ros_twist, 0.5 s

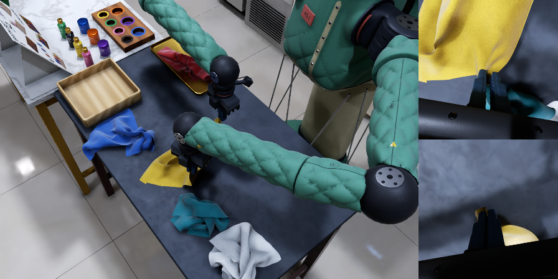R 530 30 96, 0 0 -100, -9 100 0, 2. L 715 150 80, 0 0 -100, -48 87 0, 8. Base. Camera 992 712 1104, -30 -50 -81, -86 51 0

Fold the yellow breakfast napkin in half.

right_twist: {linear: {x: -0.073, y: -0.010, z: 0.138}, angular: {x: -0.01, y: 0.01, z: 0.03}}
right_gripper: {position: 0.003}
left_twist: {linear: {x: -0.021, y: -0.058, z: 0.163}, angular: {x: 0.00, y: -0.01, z: -0.27}}
left_gripper: {position: 0.006}
cmd_vel: {linear: {x: 0.000, y: 0.000}, angular: {z: 0.000}}
